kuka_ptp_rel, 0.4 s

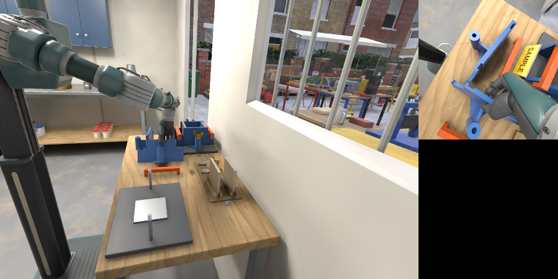R joints 69 12 -97 79 79 -81 -15, 443 26 64, -19 -64 -75, -2 76 -64, 5, tips 16 32 124, 22 52 124, 6 52 126, -13 51 122, -29 49 109. Torso joints 828. Base. Camera 436 -885 478, 25 89 -38, 97 -24 6

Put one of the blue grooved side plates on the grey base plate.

PTP_REL {A1 2.57, A2 -0.80, A3 -0.60, A4 1.10, A5 1.77, A6 -2.80, A7 2.08}
GRIP(0.0)
SET_thumb({thumb_x -0.4, thumb_y -1.3, thumb_z 1.2})
SET_index({index_x 0.0, index_y -1.5, index_z 0.1})
SET_middle({middle_x 0.3, middle_y -1.4, middle_z -0.5})
SET_ring({ring_x -0.3, ring_y 2.0, ring_z 0.3})
SET_little({little_x 1.6, little_y -0.8, little_z 0.1})
SET_torso({t1 1.5})
SET_base({forward -0.1, left -0.2, turn_left -0.12})
